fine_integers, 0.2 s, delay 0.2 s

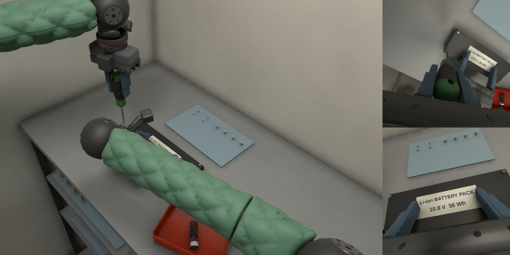R 826 -83 56, 61 -45 -65, -60 -80 0, 100. L 875 25 196, 0 0 -100, -32 -95 0, 32. Base. Camera 208 -237 698, 74 8 -67, 14 -99 4
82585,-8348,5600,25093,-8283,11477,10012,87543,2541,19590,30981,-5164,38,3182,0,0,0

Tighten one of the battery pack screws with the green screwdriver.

82587,-8421,5055,25163,-8326,11384,10012,87347,2633,19452,30098,9030,9,30,-3,0,2
